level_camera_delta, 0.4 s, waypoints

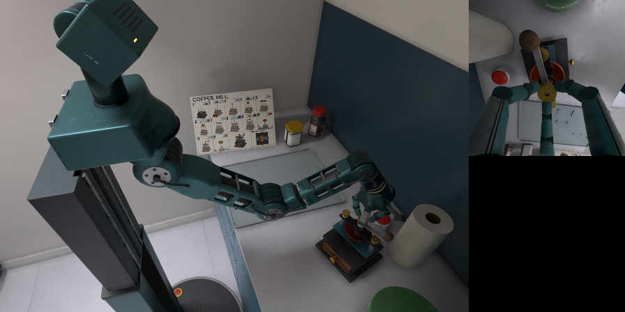R 385 771 516, 0 100 0, -99 0 13, 31, tips 0 -23 153, 20 12 153, -21 12 153. Base. Camera 991, -3 68 73, 100 4 0

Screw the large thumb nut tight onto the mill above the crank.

R500501500500524500482t500518491i477487486m525485486 B500500500
